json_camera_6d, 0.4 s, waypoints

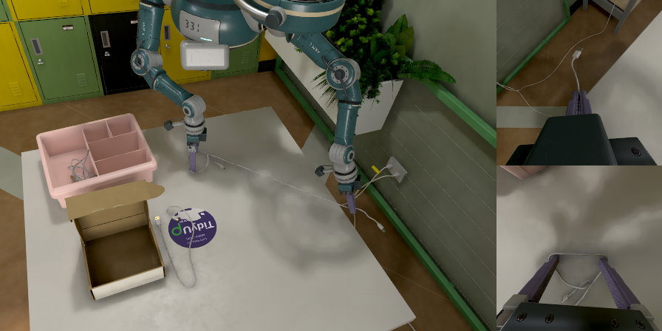R -189 -24 1373, -10 69 72, 0 -72 69, 79. L 336 138 1260, 30 76 58, -35 65 -67, 3. Camera 1762, 10 -68 -72
{"right": {"position": [-0.189, -0.024, 1.373], "rotation": [-0.995, -0.065, -0.071, -0.002, -0.723, 0.691], "gripper": 0.079}, "left": {"position": [0.336, 0.138, 1.260], "rotation": [0.891, 0.003, -0.455, -0.346, 0.654, -0.673], "gripper": 0.003}}

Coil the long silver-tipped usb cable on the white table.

{"right": {"position": [-0.190, -0.024, 1.375], "rotation": [-0.950, 0.150, -0.275, -0.296, -0.718, 0.630], "gripper": 0.080}, "left": {"position": [0.326, 0.137, 1.259], "rotation": [0.892, 0.017, -0.452, -0.354, 0.650, -0.673], "gripper": 0.000}}
